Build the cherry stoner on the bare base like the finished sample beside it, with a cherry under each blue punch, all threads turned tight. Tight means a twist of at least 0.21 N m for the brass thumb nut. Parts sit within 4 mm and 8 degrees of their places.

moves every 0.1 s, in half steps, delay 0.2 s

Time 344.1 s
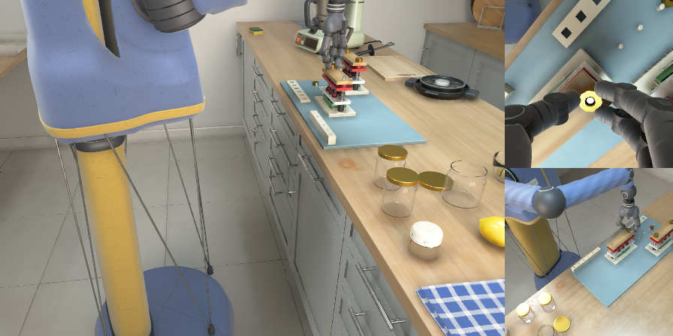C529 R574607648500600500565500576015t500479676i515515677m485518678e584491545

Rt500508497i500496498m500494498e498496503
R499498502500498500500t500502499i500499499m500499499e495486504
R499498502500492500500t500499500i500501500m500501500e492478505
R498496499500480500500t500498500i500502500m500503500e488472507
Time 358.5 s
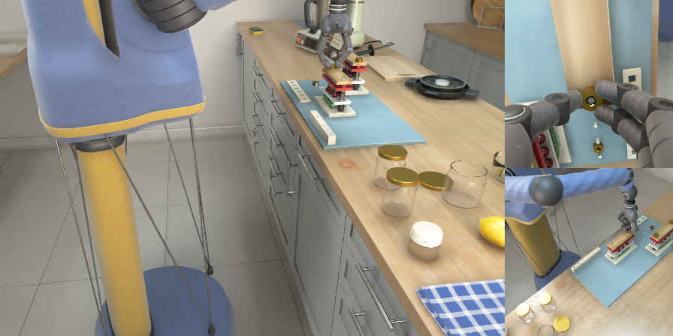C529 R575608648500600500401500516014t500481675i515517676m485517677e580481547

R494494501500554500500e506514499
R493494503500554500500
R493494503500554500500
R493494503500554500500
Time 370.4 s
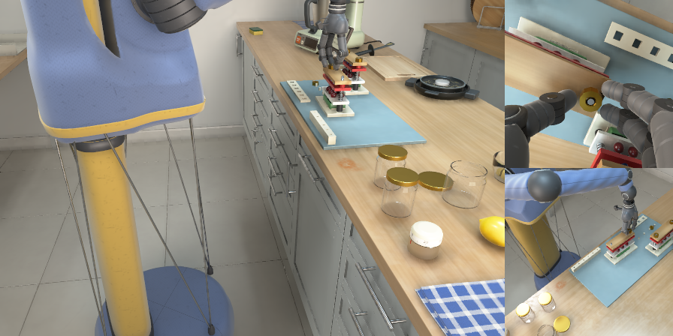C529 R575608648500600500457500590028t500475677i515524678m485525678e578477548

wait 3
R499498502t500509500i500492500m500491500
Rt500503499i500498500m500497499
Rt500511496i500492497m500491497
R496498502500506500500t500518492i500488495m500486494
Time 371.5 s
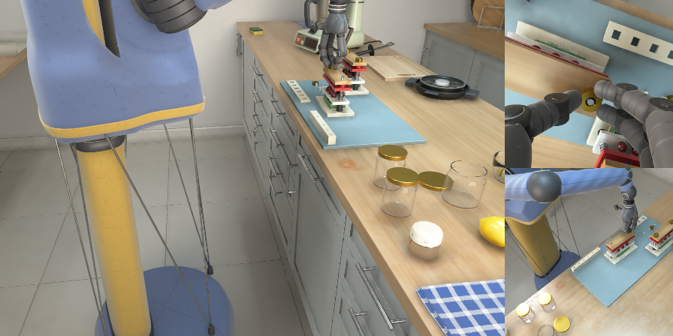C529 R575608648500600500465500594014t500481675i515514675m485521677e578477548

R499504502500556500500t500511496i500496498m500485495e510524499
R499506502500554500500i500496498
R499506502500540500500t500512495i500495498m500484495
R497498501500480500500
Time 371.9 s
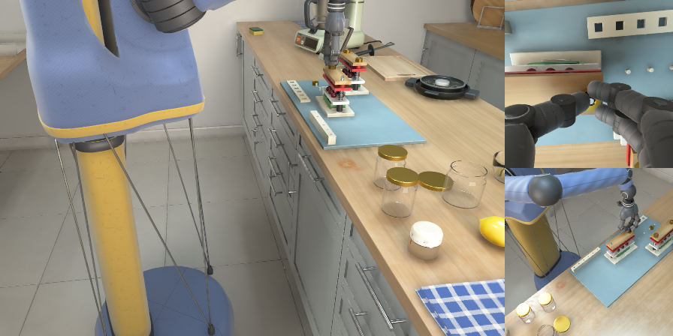C529 R574607648500600500505500600000t500490672i515507674m485518676e580480547

Ri500495497m500483494
hold
hold
hold
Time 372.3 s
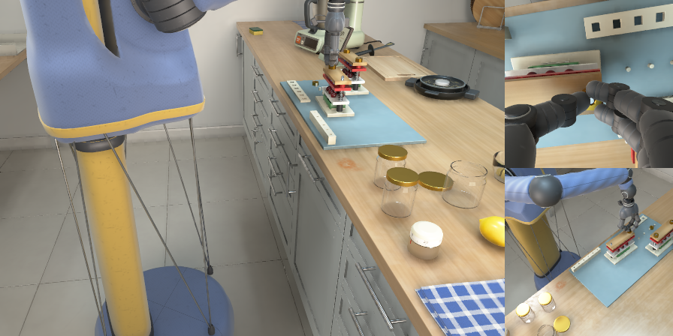C529 R574606648500600500505500600000t500490672i515505673m485518677e580481547

R497502501500514500500e503506499
R497502501500528500500
R497500501500534500500
R497502501500534500500
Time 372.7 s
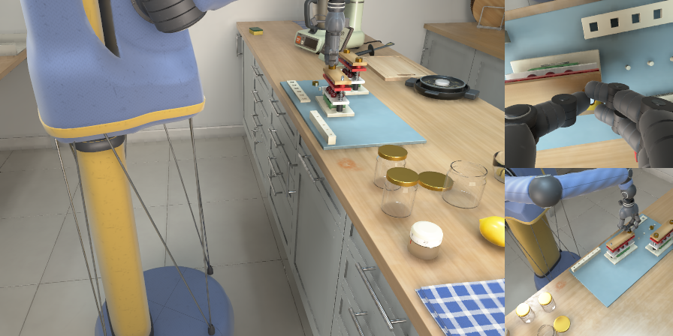C529 R574606648500600500513500599000t500490672i515505672m485518677e580481547

R494502501502534501500
R493502503500532500500t500512494e506514499
R493502503500520500500
hold
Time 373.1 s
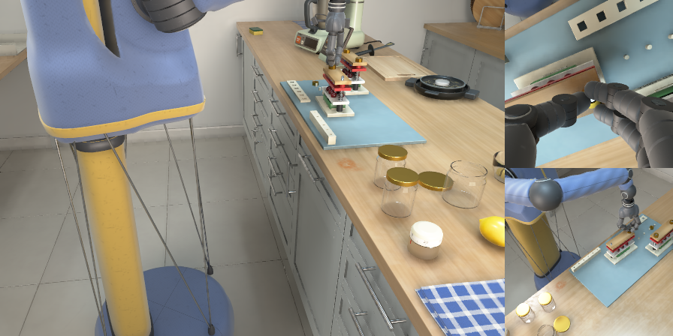C529 R575606648500600500540500592000t500491672i515504672m485517677e581483546

hold
R494498501
R497496501t500505497i500503501m500490496
Rt500493502i500513505m500500499
R497496501t500484504i500519506m500507501
Rt500483505i500519506m500509502
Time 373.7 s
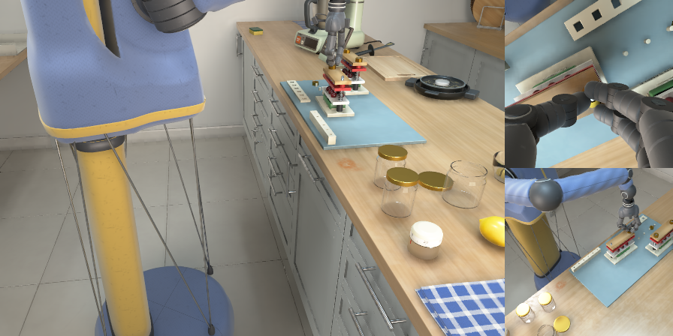C529 R575606648500600500542500591000t500491672i515505672m485516677e581484546

Rt500489503i500519505m500508502
Ri500518505m500504501
R498508503i500517504m500501500
R495512504500498500500i500503501
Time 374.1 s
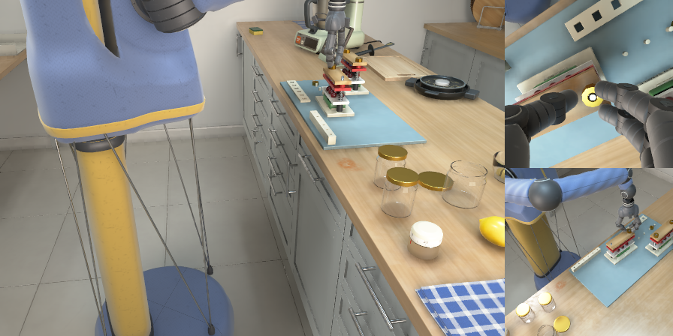C529 R575605648500600500542500591023t500475677i515517675m485524678e581483545

R493508503i500495499
hold
hold
R497498501
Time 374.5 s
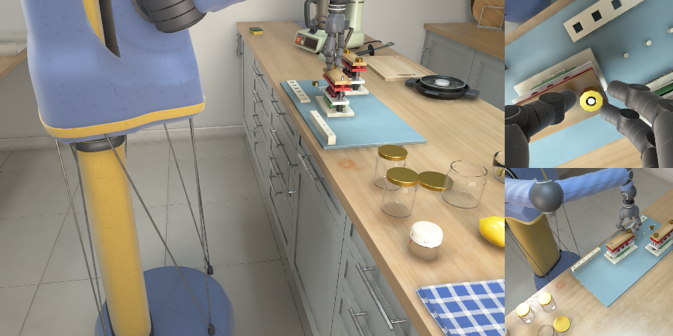C529 R575608648500600500541500591031t500474677i515529679m485525678e582485546

hold
hold
R499496502500498500500
R501494503500494500500
R501494503498482499500
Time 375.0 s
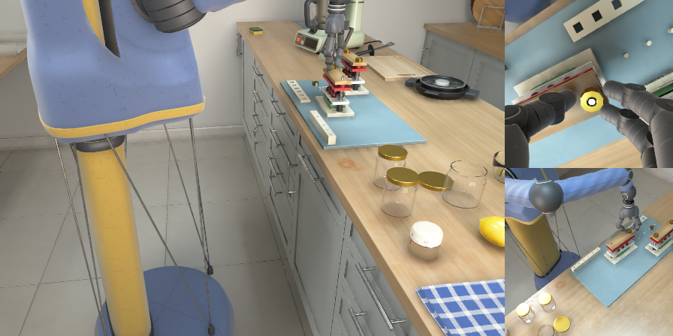C529 R574608648500600500541500591029t500474677i515526678m485525678e582485546

R499494502498466499500e493488510
R497496501500438500500
R497496501500414500500e488474507
R498498499500406500500
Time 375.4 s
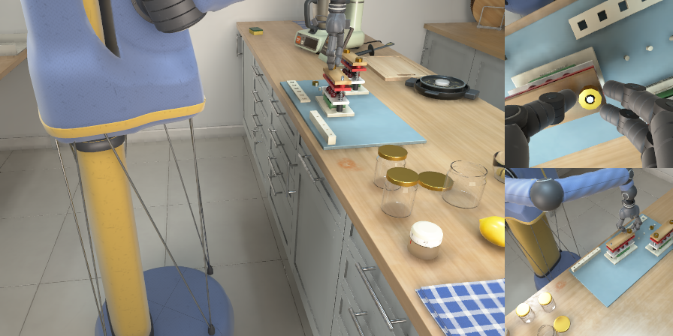C529 R575607648500600500522500598029t500474677i515525678m485525678e580482547

R499496502500402500500e485472512
R499496502498402499500
R499498502498406499500e483472515
R499500502500420500500
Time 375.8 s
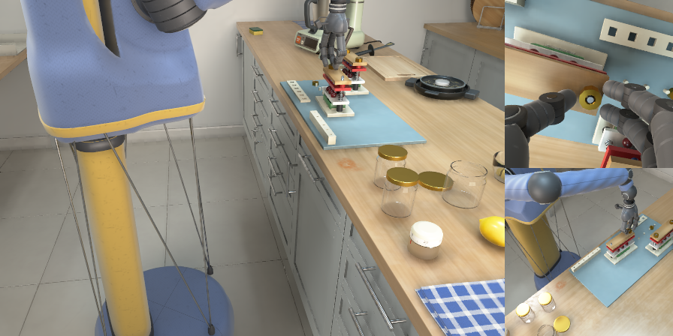C529 R575607648500600500452500588029t500474677i515525678m485525678e577475549

R499500502500440500500
R498498499500468500500
R497498501500490500500
hold
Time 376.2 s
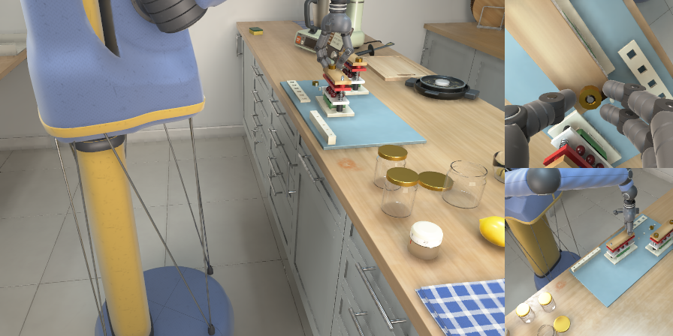C529 R576607648500600500414500550029t500474677i515525678m485525678e574471550

R496498502
Rt500505500i500495500m500496500
Rt500506500i500488500m500489500
R497498501t500506500i500493500
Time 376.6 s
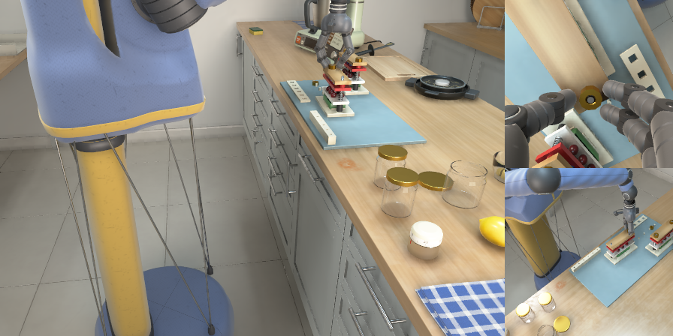C529 R576607648500600500413500549027t500475677i515525678m485524678e574471550

Rt500501500i500494500m500494500
Rt500507498i500495498m500496498
Rt500516493i500488495m500489495
Rt500525489i500482492m500483492
Rt500526487i500481491m500481491
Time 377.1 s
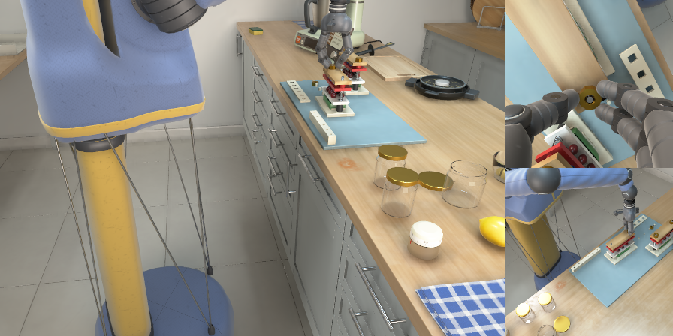C529 R576607648500600500413500549017t500478677i515518679m485518679e575471550

Ri500480492m500480492
Rt500525489
R497496501500506500500
R496498499500526500500m500480492e503508499
R496498499500544500500
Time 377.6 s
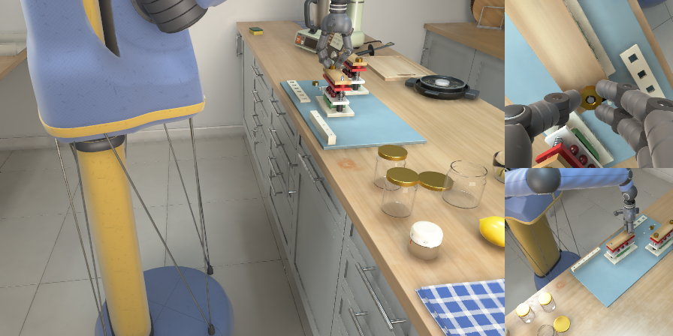C529 R576608648500600500414500551015t500480676i515517678m485518678e575471550

R496496499500552500500
R497498501500556500500
R496500502500556500500e512522496
R496502502500554500500t500521491m500478491
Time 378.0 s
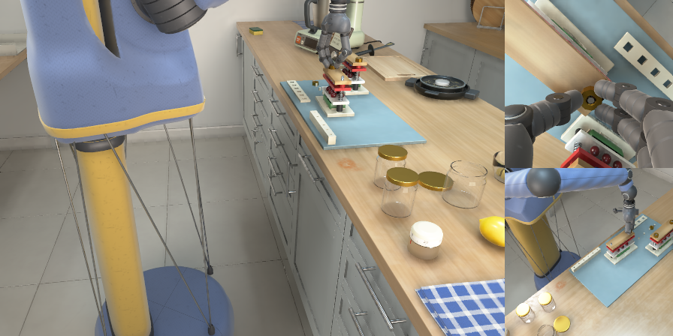C529 R575607648500600500438500579011t500483675i515515678m485518678e577474549

R497506501500554500500t500512494i500488494m500486494
R499498502500498500500t500513494i500487494m500485494
hold
hold
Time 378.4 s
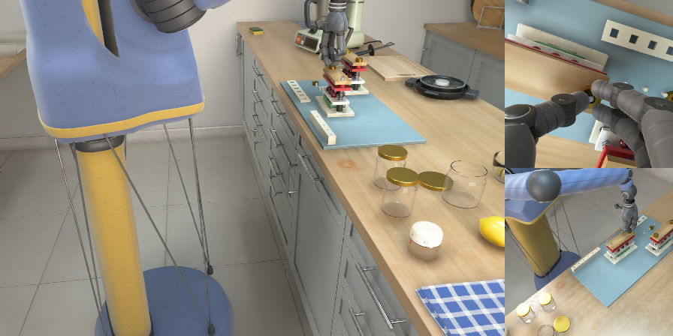C529 R575606648500600500458500591002t500489673i515512677m485515677e578476548

hold
hold
R497500501501512498500e502504501
R497500501501526498500t500512494i500488494m500487494
R497500501500532500500t500511495i500489495
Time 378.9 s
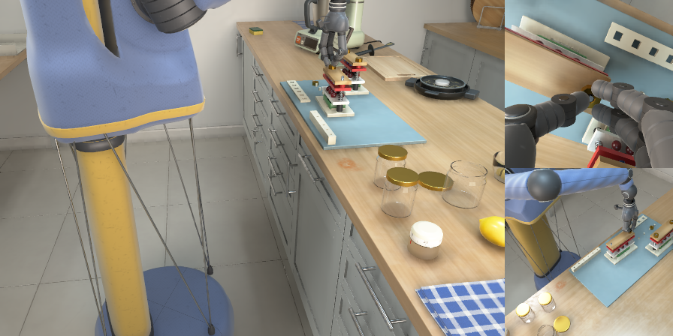C529 R575606648500600500456500590002t500489673i515512677m485515677e577476548

R497500501500534500500t500510495m500487495
R497502501500534500500i500490495
R499502502502532501500m500487495e507514497
R499502502502522501500t500510496i500492496
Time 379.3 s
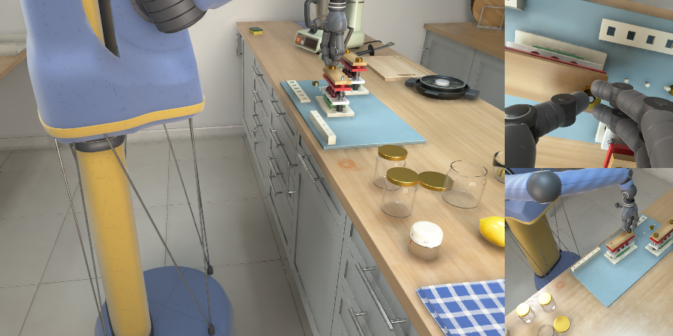C529 R575606648500600500478500598002t500489673i515511677m485516677e579478548

hold
R498502499
hold
hold
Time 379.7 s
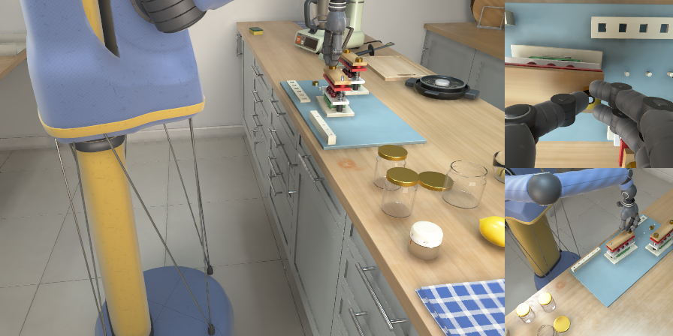C529 R575606648500600500491500600002t500489673i515509676m485516677e579479547

hold
R496498499t500507496i500495497m500490495
R497496501498498499500t500499500i500503500m500497498
Rt500489502i500512502m500506500
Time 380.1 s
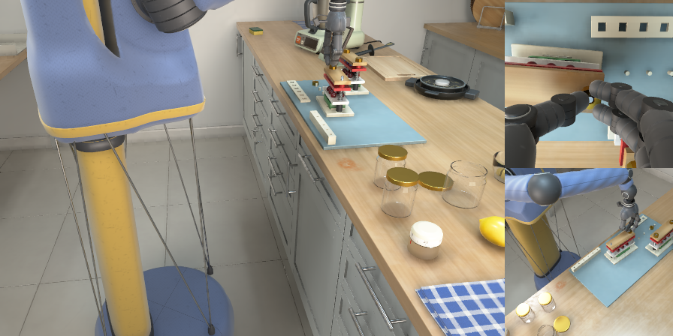C529 R575606648500600500491500600002t500489674i515510676m485516678e579479547

R496494502t500485503i500515502m500509501
Ri500512502m500510501
R497498501m500505501
hold
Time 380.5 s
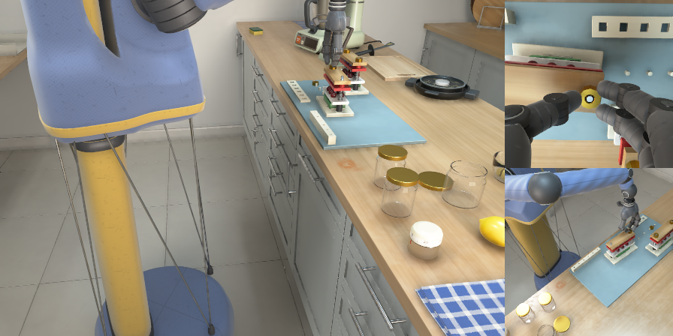C529 R575605648500600500490500600024t500476676i515522678m485523678e579478547

hold
R494506501
R493512500
R494508501
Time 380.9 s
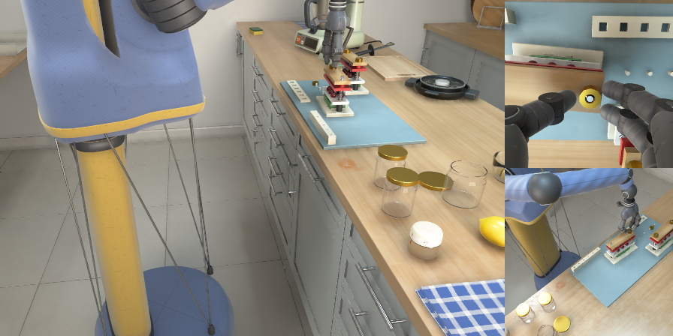C529 R575606648500600500490500600028t500474676i515524678m485525678e579478547

R497500501
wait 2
R496498502
R494498501500496500500
R496498499500482500500
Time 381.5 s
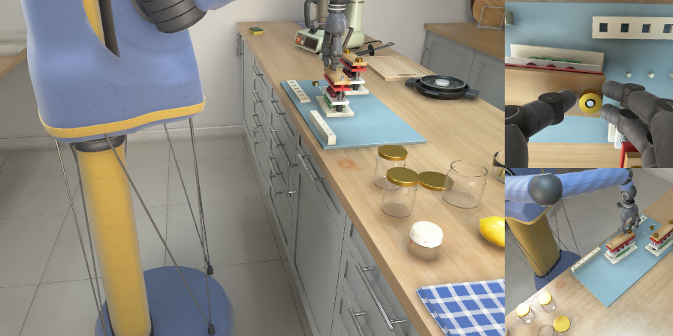C529 R575608648500600500490500600028t500474676i515524678m485525678e579480548

R497496501500466500500
R499494502500438500500e491482506
R499496502500414500500
R497498501498406499500e484472513
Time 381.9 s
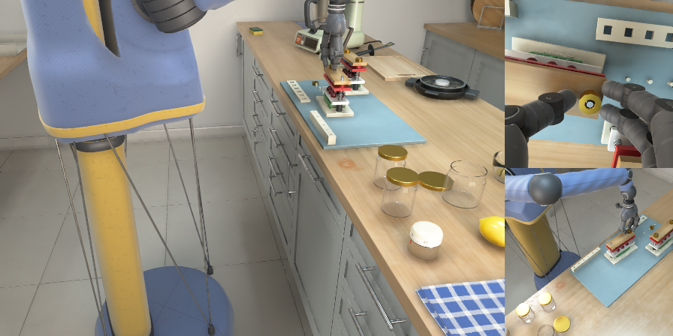C529 R575607648500600500471500596028t500474676i515524678m485525678e578477548

R498498503498404499500
R498496503500402500500e480470516
R499498502500404500500
R497498501500420500500t500501500
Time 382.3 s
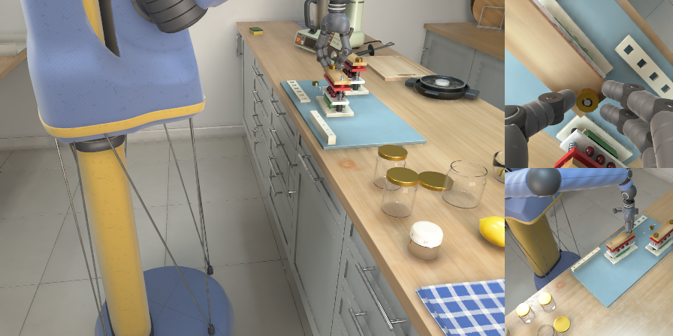C529 R575607648500600500415500552029t500473676i515524678m485525678e574470551

R497500501500442500500e488486514
R497500501500468500500
hold
hold
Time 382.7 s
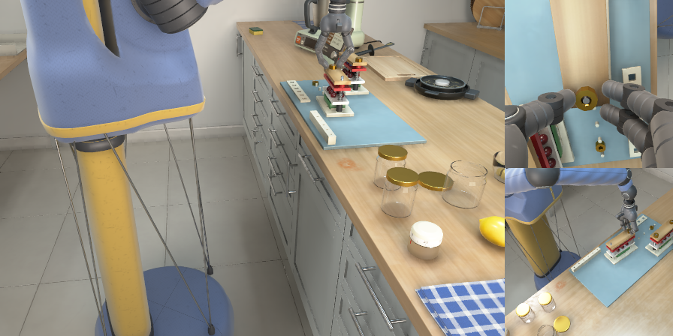C529 R575608648500600500400500504029t500473677i515524678m485525678e571466552

Rt500502500
Rt500501500i500496500m500495500
R499498502i500493500m500493500
R501496503t500507498i500496499m500496499
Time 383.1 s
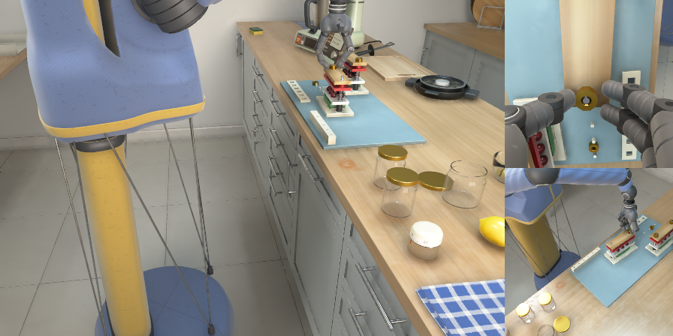C529 R575608648500600500400500499029t500473677i515524678m485525678e571465553

Rt500515495i500492497m500492497
R499498502500506500500t500523491i500487494m500487494
R497498501500524500500t500522490i500487494m500486494
R493498500500544500500t500523490i500486495m500484494
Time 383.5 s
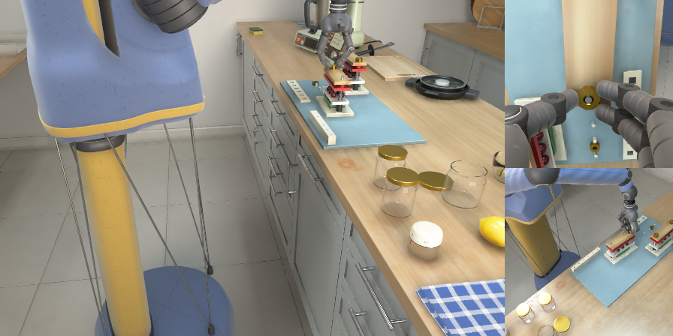C529 R576607649500600500400500500017t500478676i515517676m485518677e571465553

R493498500500554500500t500521491
R493502500500556500500t500515494i500491497m500489496e512524496
R496504499500556500500i500492497
R494504501500556500500t500512495m500489495
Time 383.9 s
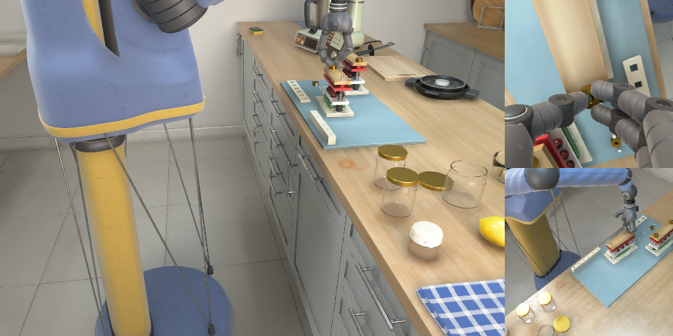C529 R576607648500600501405500532003t500488672i515511675m485514676e573468551

R494506501500556500500
R494506501501558503500t500513495i500492496m500487495e515528495
R496506502501558503500
R496506502500558500500
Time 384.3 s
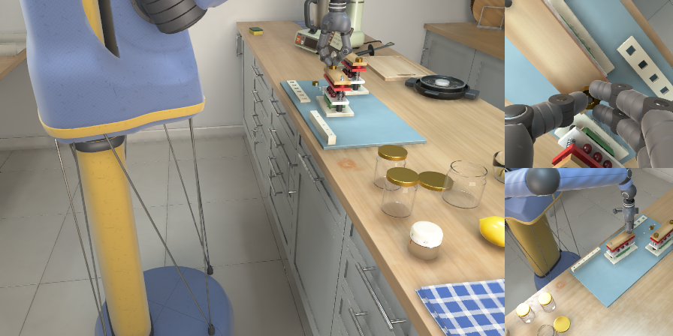C529 R575606648501600500430500571002t500488672i515509674m485516676e575473549

R496508502500558500500
R497508501502556501500e515528495
R497508501502556501500e512524496
R496508502500558500500
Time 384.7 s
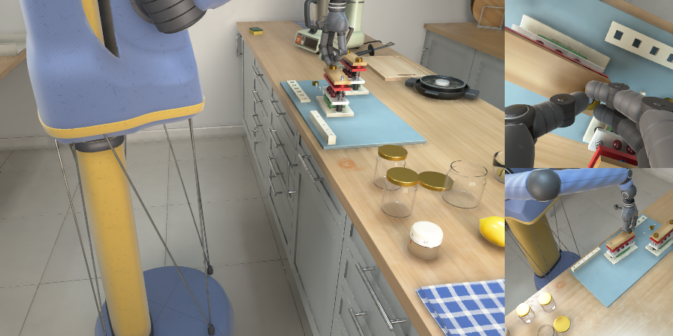C529 R575606648501600500460500592000t500489672i515505673m485517677e577476548

R493508503499558502500i500499500
R492508502501558503500
R490508501502556501500e513528494
R489506502502556501500e510524499
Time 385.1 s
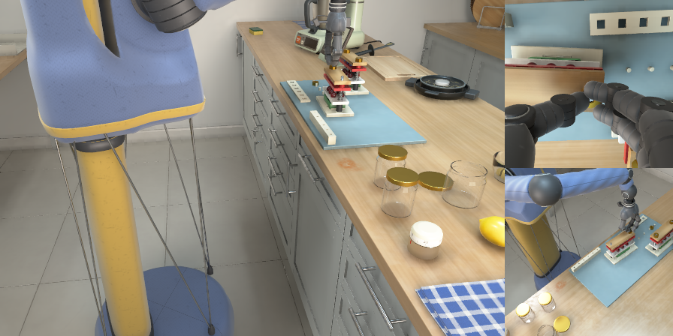C529 R576606648500600500507500600000t500490672i515504672m485515676e580481547

R490506505500556500500e510526499
R490506505500556500500e510528499
R491506506502556501500e511528498
R493506507502556501500e511528498
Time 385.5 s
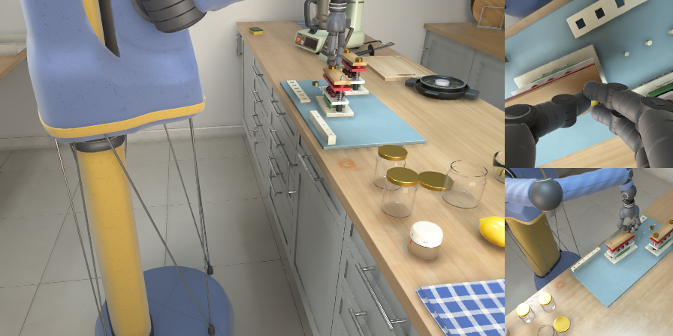C529 R575606647501600500546500589000t500491671i515503671m485510675e581484546

R493506507502552501500e510528499
R493504507500544500500m500497499e507522500
R495504508501528498500t500508496
hold
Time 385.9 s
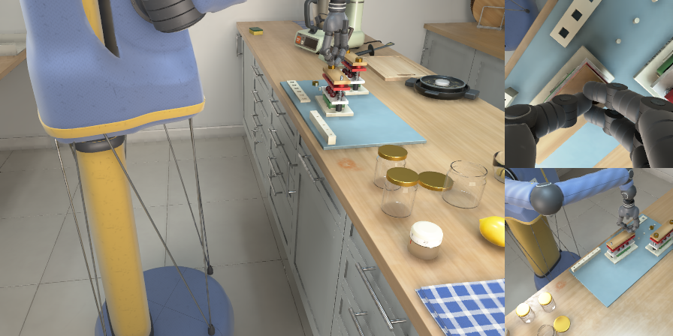C529 R575607648500600500576500565000t500492671i515503671m485505672e583488546

Ri500501501m500498499
hold
Rt500507497
R496498502t500501500i500505503m500503501
R497494501500500500500t500490504i500514506m500512504
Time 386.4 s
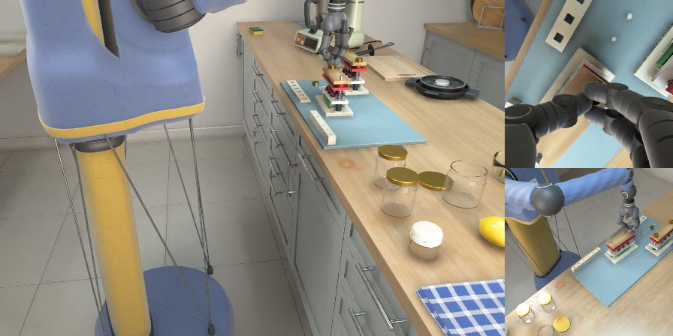C529 R575607648500600500578500562000t500492671i515503671m485505673e583488546

R497494501t500482505i500520506m500518505
Rt500483505i500520506m500518505
Ri500519505m500517504
Ri500518505m500507501
